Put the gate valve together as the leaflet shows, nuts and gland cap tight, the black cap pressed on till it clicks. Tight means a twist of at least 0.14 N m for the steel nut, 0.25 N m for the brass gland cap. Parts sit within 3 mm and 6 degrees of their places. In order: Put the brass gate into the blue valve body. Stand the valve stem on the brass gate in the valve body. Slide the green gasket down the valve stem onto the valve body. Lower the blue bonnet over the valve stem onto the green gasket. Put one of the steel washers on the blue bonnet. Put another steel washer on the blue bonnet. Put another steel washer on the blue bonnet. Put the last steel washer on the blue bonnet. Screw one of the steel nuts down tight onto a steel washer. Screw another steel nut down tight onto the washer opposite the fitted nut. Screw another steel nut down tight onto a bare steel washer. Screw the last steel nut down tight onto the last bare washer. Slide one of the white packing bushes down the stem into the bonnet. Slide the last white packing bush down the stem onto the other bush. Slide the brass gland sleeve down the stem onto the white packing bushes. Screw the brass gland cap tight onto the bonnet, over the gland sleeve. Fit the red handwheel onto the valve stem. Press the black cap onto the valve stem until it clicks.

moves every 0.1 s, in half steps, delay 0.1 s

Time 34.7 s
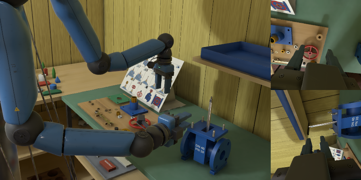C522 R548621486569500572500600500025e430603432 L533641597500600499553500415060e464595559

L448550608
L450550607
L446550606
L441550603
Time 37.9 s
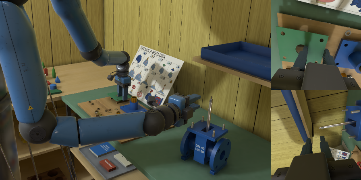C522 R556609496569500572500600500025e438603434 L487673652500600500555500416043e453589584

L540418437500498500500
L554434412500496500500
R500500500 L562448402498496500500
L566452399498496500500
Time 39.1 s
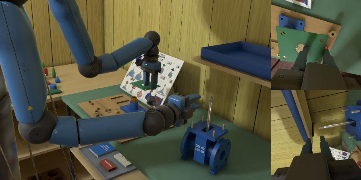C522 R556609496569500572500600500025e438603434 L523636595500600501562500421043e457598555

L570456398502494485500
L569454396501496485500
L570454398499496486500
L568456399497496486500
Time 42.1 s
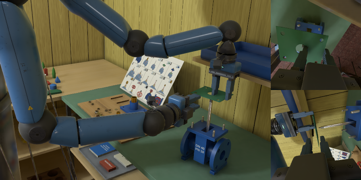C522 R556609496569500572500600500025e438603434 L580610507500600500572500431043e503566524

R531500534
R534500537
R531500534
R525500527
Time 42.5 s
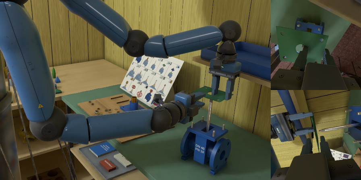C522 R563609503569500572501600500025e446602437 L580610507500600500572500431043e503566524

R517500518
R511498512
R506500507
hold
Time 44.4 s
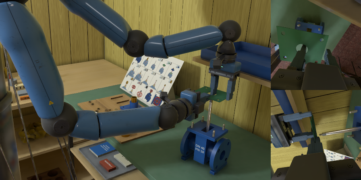C522 R567609508569500572500600500000e452600439 L580610507500600500572500431052e503567524

R500502500
R500520500
R500544498
R498562499
R498572500
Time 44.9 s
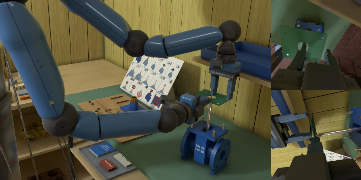C522 R568614507569500572500600500000e453600440 L580610507500600500572500431052e503567524

R500572500
R500566500
R500556500
R500544500
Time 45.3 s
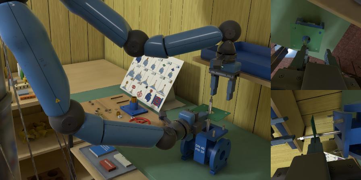C522 R567631507569500572501600500000e459598442 L580610507500600500572500431052e503567524

R500532500
R498522500
R498512500
hold
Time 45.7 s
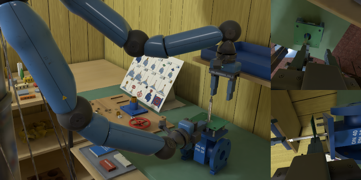C522 R567638507569500572500600500000e462597443 L580610507500600500572500431052e503567524

hold
hold
R500502500
R498506500
R498508500
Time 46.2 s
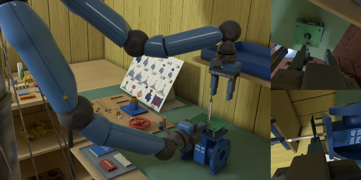C522 R568638507569500572500600500000e462597443 L580610507500600500572500431052e503567524

R500510500
R500510500
R500510500
R500506500
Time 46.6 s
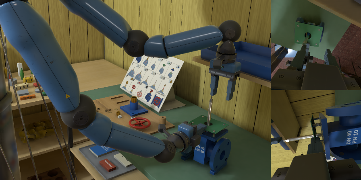C522 R567641507569500572500600500000e464596444 L580610507500600500572500431052e503567524

hold
R498500500
hold
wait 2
R500500500500500500510 L490484517499502494500
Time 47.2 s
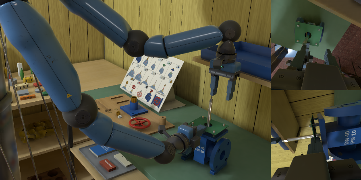C522 R567642507569500572500600500000e465595444 L580610507500600500572500431052e503567524

R498500499500500500508 L477470539499504486500
R489498490 L461478565501506479500
R479498483 L446492588502506475500
R473498476 L436512598505508480500
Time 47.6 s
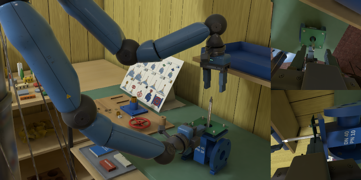C522 R566642506569500572500600500007e462597442 L573606520515599500569489428052e491581531

R476496477 L432528599508510490500
R477480475 L432540599510510498500
R476462471 L435548596509510504488
R466440461 L437552594508510508500
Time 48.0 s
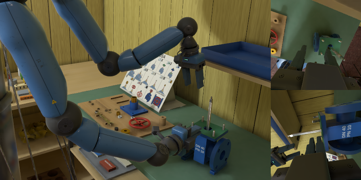C522 R561639501569500572500600500007e455599440 L559612539520598503563490423052e479590538

R453424452 L435552595507512511500
R446416449 L434550593506512507500
R448416449 L434550593507512502500
R456428455 L437550594508512498500
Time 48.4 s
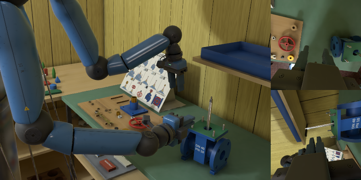C522 R549620489569500572500600499007e432603432 L544625562515599506555497417040e462598545

R464442464 L439552595507512494500
R478458477 L441552593506512492500
R486474485 L439552594506512492500
R492488492 L439552594506512492500
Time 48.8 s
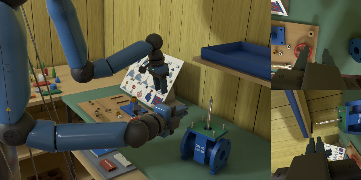C522 R544611483569500572500600500007e425603431 L532635580520598509548498412040e451601547

L439552594506510492500
R500498500 L439552594506510492500
L439550594504510493500
L441546593505510495500
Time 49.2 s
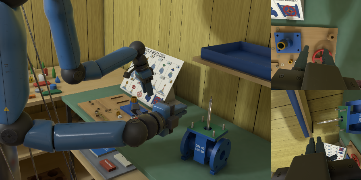C522 R543610483569500572500600500007e423603431 L518647601527596510540498408040e441602547

L444542590505510495500
L451536578505508495500
L460528563505504497500
L470518545503502497500
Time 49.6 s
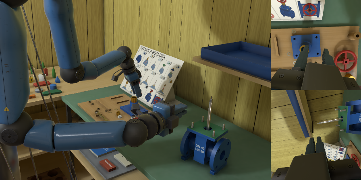C522 R543610483569500572500600500007e424603431 L507656619531594510534499406040e439602549

L480510528
L491504515
hold
hold
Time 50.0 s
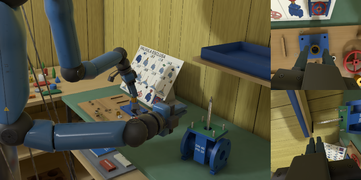C522 R543610483569500572500600500007e424603431 L503658625532594511533500406040e440602552

L499512502
L497526503
L498528500
L500524500
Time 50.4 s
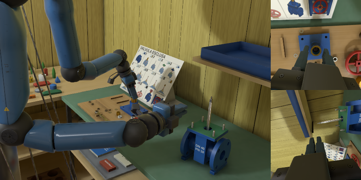C522 R543610483569500572500600500007e424603431 L503662625532594511533500406040e440602552

L500520500
L500516500
L500510500
hold
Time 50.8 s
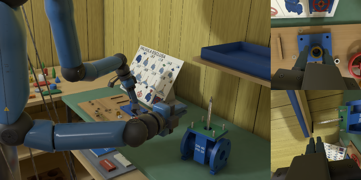C522 R543610483569500572500600500007e424603431 L503666625532594511533500406040e440602552

hold
L500498498500500500483
hold
hold
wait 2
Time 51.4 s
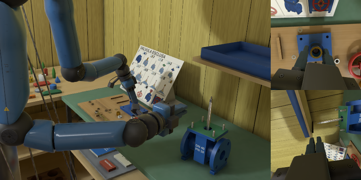C522 R543610483569500572500600500007e424603431 L503666625532594511533500406029e440602552

hold
L500496500
L501476498
L508450490500500500490
L523428469
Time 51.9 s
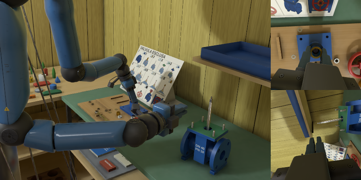C522 R543610483569500572500600500007e424603431 L503665624532594510533499406029e440602552

L536416444501498498500
L542418430501496498500
L548426426501496498500
L549436424501496498500
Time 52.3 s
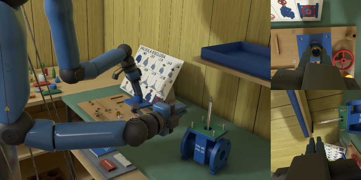C522 R543610483569500572500600500007e424603431 L509650614531594511535500406029e438603547

L549438424
L551438423501496496500
L551438421499496496500
L551436421500496498500
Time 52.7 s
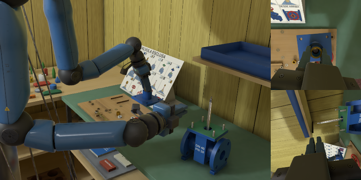C522 R543610483569500572500600500007e424603431 L520638597531594513538500407029e439603545

L551436422501496498500
L551438422501496496500
L551438421499496496500
L549438422500496498500
